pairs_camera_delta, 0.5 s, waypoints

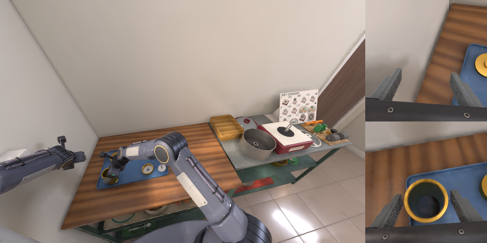R -423 296 695, -66 62 42, -11 -63 77, 78. L -569 203 637, -47 31 82, 85 -10 52, 78. Base. Camera 755, 0 -77 -64

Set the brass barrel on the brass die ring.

R: position x=-3 y=+2 z=+2 rotation rx=+0.0 ry=+0.1 rz=-0.1 grip=-26 | L: position x=+0 y=+0 z=+0 | base forward=+0 left=+0 turn_left=+0.0
